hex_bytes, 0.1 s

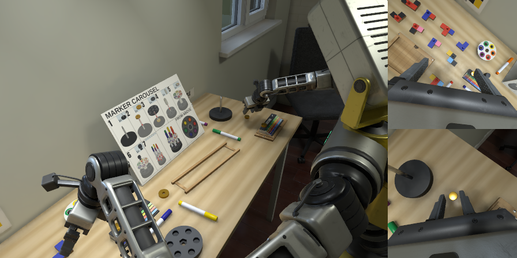R 253 685 1165, -19 83 52, 94 0 35, 33. L -271 511 380, -50 87 6, 12 0 99, 110. Base. Camera 732, -2 56 83, 100 3 0

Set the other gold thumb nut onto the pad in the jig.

7F57FC879800800800B20800800800800800800000800800800
